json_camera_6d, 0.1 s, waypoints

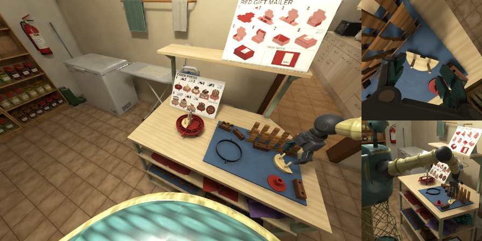R 603 181 668, 0 72 69, 5 69 -72, 80. Base. Camera 711, 0 -72 -69
{"arm": {"position": [0.603, 0.181, 0.668], "rotation": [0.999, -0.032, 0.038, 0.050, 0.693, -0.720], "gripper": 0.080}, "base": [0.000, 0.000, 0.000]}

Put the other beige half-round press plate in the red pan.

{"arm": {"position": [0.605, 0.187, 0.673], "rotation": [0.999, -0.025, 0.032, 0.041, 0.687, -0.726], "gripper": 0.080}, "base": [0.000, 0.000, -0.001]}
